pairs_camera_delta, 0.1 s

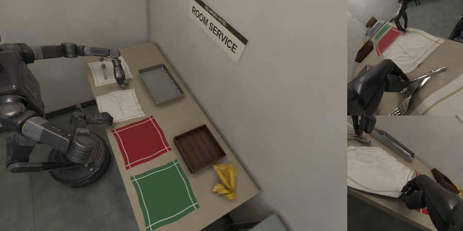R -446 37 1205, 11 39 91, 88 -46 9, 0, tips 17 49 120, 23 59 126, 3 53 124, -13 51 122, -28 53 109. L -429 -257 1387, -8 56 82, -27 -81 53, 0, tips 15 -41 125, 16 -54 126, 6 -44 74, -10 -41 66, -21 -39 59. Base. Camera 1875, 8 -56 -82

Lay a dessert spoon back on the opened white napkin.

R: position x=+0 y=+0 z=+0 rotation rx=+0.0 ry=+0.0 rz=+0.0 thumb thumb_x=+1 thumb_y=+18 thumb_z=-10 index index_x=-3 index_y=-18 index_z=-7 middle middle_x=+1 middle_y=-5 middle_z=-3 ring ring_x=+0 ring_y=+0 ring_z=+0 | L: position x=+0 y=+0 z=+0 thumb thumb_x=+1 thumb_y=-5 thumb_z=-2 index index_x=+1 index_y=+5 index_z=-2 middle middle_x=+0 middle_y=+0 middle_z=-1 ring ring_x=+0 ring_y=+0 ring_z=-1 little little_x=+0 little_y=+0 little_z=-1 | base forward=+0 left=+0 turn_left=+0.0
